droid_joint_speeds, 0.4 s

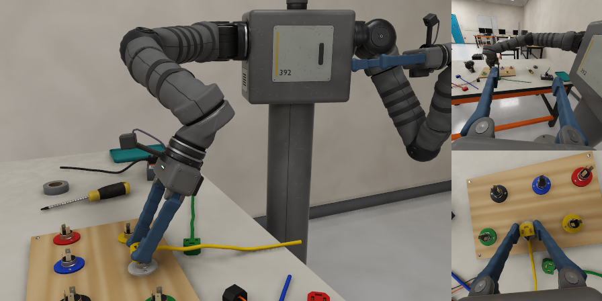R joints 89 38 -106 66 -142 97 78, 679 -431 51, 14 -45 -88, -96 -28 -1, 31. L joints 12 23 15 141 -101 99 -62, 327 104 323, 8 -99 -7, -99 -7 -11, 124. Camera 1303 -349 389, -96 10 -27, 10 99 -1

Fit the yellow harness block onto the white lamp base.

[-0.03, 0.00, 0.00, 0.00, -0.01, -0.02, 0.02, 1.00, 0.00, 0.00, 0.00, 0.00, 0.00, 0.00, 0.00, 0.00]
